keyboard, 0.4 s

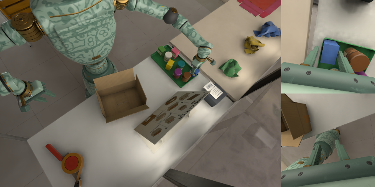R -426 723 277, 23 97 13, -84 26 -47, 40. L 448 941 597, 9 99 -11, -77 0 -64, 52. Base. Camera 1765, 4 92 39, 100 -5 0

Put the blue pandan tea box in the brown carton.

L> a1 x3
